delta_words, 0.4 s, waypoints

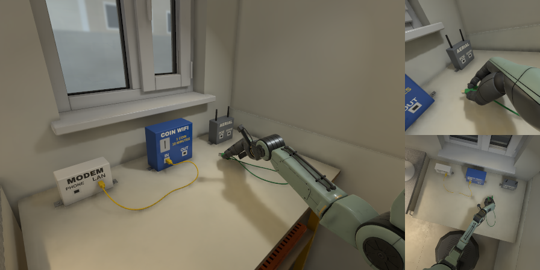R 118 423 767, -66 65 37, 49 1 87, 0, tips 18 43 149, 24 68 151, 8 54 76, -14 51 68. Base. Camera 472, 1 40 91, 100 -3 0

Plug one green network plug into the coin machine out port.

R down 2 tipaway 0t504519494i501480492m500500500r500501499 B500500500
